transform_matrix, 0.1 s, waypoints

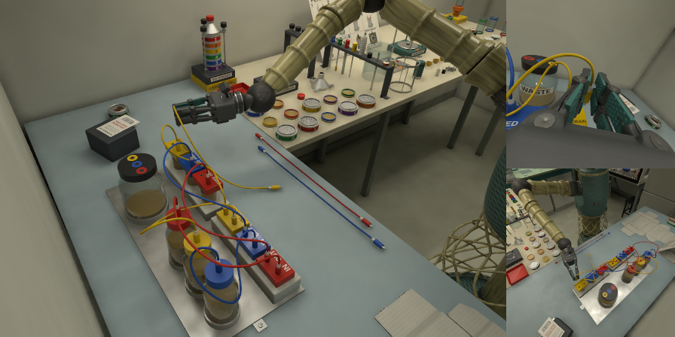R 1012 -300 200, 98 19 -6, 19 -98 5, 11. Camera 929 620 737, -10 -77 -63, -99 12 1
matrix: 0.048 0.189 0.981 1.012 0.058 -0.981 0.187 -0.300 0.997 0.048 -0.058 0.200; gripper: 0.011

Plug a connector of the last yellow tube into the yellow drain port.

matrix: 0.008 0.312 0.950 1.028 0.014 -0.950 0.312 -0.296 1.000 0.011 -0.012 0.185; gripper: 0.000
